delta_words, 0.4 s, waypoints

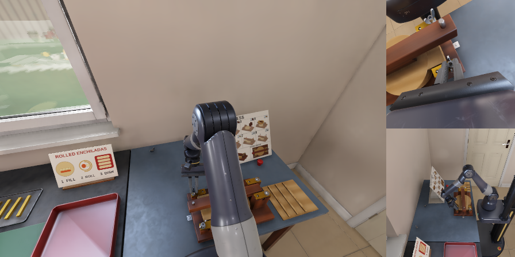R 4 667 387, 4 82 -58, -100 -1 -8, 15. Base. Camera 1566, 0 61 79, 100 0 0

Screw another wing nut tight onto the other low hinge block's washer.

R right 1 cw 15 close 7 B500500500
